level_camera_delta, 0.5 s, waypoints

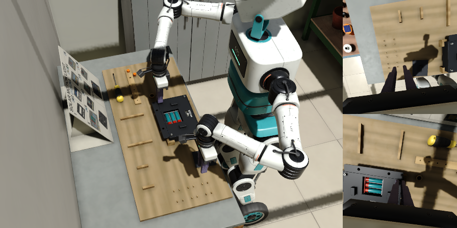R -48 1373 1252, 0 100 -1, -28 1 96, 8. L 126 1327 855, 0 100 0, -28 0 96, 23. Base. Camera 2312, 0 76 65, 100 0 0

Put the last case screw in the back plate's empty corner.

R500508500500500500499 L500500500 B500500500
